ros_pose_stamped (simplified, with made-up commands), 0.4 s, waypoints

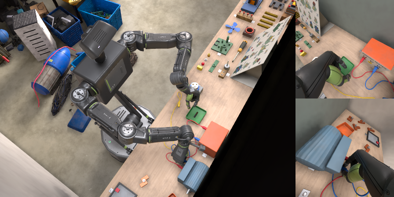R 625 -145 62, 14 17 -98, -7 -98 -18, 0, tips 11 39 123, 16 60 126, 7 45 63, -10 43 56, -22 42 51. L 521 111 187, 19 -46 -87, -45 -82 34, 11, tips 15 -29 125, 15 -66 125, 6 -43 74, -10 -40 66, -21 -39 60. Base. Camera 794 -501 1492, -34 35 -87, 83 55 -10
right_pose: {position: {x: 0.6249, y: -0.1454, z: 0.0618}, orientation: {x: -0.993, y: 0.041, z: -0.068, w: 0.086}}
right_gripper: {position: 0.0000}
right_thumb: {thumb_x: 0.0112, thumb_y: 0.0390, thumb_z: 0.1226}
right_index: {index_x: 0.0155, index_y: 0.0598, index_z: 0.1258}
right_middle: {middle_x: 0.0067, middle_y: 0.0450, middle_z: 0.0630}
right_ring: {ring_x: -0.0100, ring_y: 0.0431, ring_z: 0.0561}
right_little: {little_x: -0.0222, little_y: 0.0421, little_z: 0.0512}
left_pose: {position: {x: 0.5214, y: 0.1110, z: 0.1875}, orientation: {x: 0.944, y: -0.207, z: 0.147, w: 0.213}}
left_gripper: {position: 0.0110}
left_thumb: {thumb_x: 0.0149, thumb_y: -0.0285, thumb_z: 0.1245}
left_index: {index_x: 0.0151, index_y: -0.0657, index_z: 0.1254}
left_middle: {middle_x: 0.0065, middle_y: -0.0432, middle_z: 0.0739}
left_ring: {ring_x: -0.0096, ring_y: -0.0403, ring_z: 0.0656}
left_little: {little_x: -0.0211, little_y: -0.0393, little_z: 0.0596}
base: {forward: 0.0000, left: 0.0000, turn_left: 0.000}

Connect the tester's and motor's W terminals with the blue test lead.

right_pose: {position: {x: 0.6194, y: -0.1466, z: 0.0611}, orientation: {x: -0.993, y: 0.038, z: -0.071, w: 0.089}}
right_gripper: {position: 0.0005}
right_thumb: {thumb_x: 0.0180, thumb_y: 0.0688, thumb_z: 0.1078}
right_index: {index_x: 0.0228, index_y: 0.0249, index_z: 0.1072}
right_middle: {middle_x: 0.0066, middle_y: 0.0450, middle_z: 0.0631}
right_ring: {ring_x: -0.0101, ring_y: 0.0432, ring_z: 0.0558}
right_little: {little_x: -0.0213, little_y: 0.0416, little_z: 0.0507}
left_pose: {position: {x: 0.5220, y: 0.1118, z: 0.1871}, orientation: {x: 0.943, y: -0.207, z: 0.147, w: 0.213}}
left_gripper: {position: 0.0107}
left_thumb: {thumb_x: 0.0145, thumb_y: -0.0280, thumb_z: 0.1238}
left_index: {index_x: 0.0149, index_y: -0.0654, index_z: 0.1254}
left_middle: {middle_x: 0.0064, middle_y: -0.0433, middle_z: 0.0742}
left_ring: {ring_x: -0.0097, ring_y: -0.0408, ring_z: 0.0651}
left_little: {little_x: -0.0217, little_y: -0.0393, little_z: 0.0590}
base: {forward: 0.0003, left: 0.0001, turn_left: 0.001}
